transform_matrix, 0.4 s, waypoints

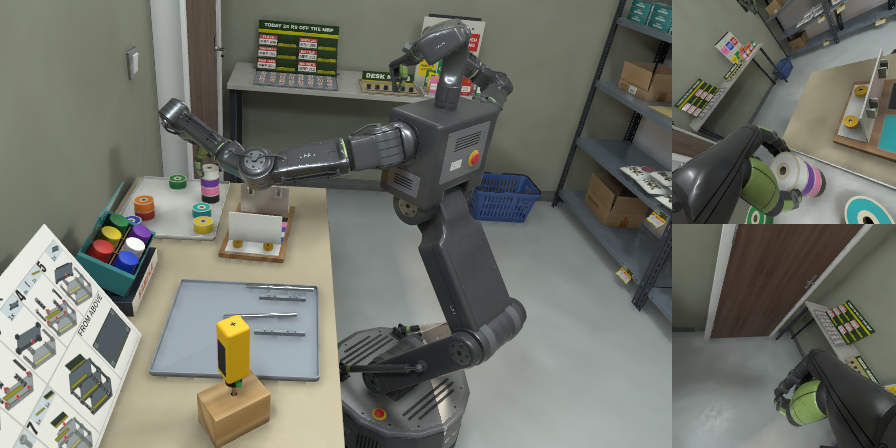R 449 -325 1121, -1 1 -100, 100 1 -1, 0, tips 14 38 123, 19 49 125, 7 44 69, -10 41 61, -21 40 55. L 519 421 957, 2 -1 -100, -16 99 -1, 49, tips 15 -13 124, 24 -77 125, 6 -78 125, -10 -42 56, -22 -42 51. Base. Camera -749 1218 1652, 59 -64 -50, -69 -71 9
right matrix: -0.009 1.000 -0.012 0.449 1.000 0.009 0.006 -0.325 0.006 -0.012 -1.000 1.121; gripper: 0.000; thumb: 0.014 0.038 0.123; index: 0.019 0.049 0.125; middle: 0.007 0.044 0.069; ring: -0.010 0.041 0.061; little: -0.021 0.040 0.055
left matrix: -0.987 -0.157 0.019 0.519 -0.157 0.988 -0.011 0.421 -0.017 -0.014 -1.000 0.957; gripper: 0.049; thumb: 0.015 -0.013 0.124; index: 0.024 -0.077 0.125; middle: 0.006 -0.078 0.125; ring: -0.010 -0.042 0.056; little: -0.022 -0.042 0.051
base: 0.000 0.000 0.000

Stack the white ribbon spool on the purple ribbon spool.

right matrix: -0.009 1.000 -0.012 0.449 1.000 0.009 0.006 -0.325 0.007 -0.012 -1.000 1.121; thumb: 0.015 0.041 0.122; index: 0.019 0.051 0.125; middle: 0.007 0.044 0.068; ring: -0.010 0.041 0.062
left matrix: -0.988 -0.156 0.019 0.519 -0.156 0.988 -0.012 0.422 -0.017 -0.015 -1.000 0.956; gripper: 0.052; thumb: 0.015 -0.010 0.124; index: 0.023 -0.079 0.126; middle: 0.006 -0.080 0.126; ring: -0.010 -0.041 0.056
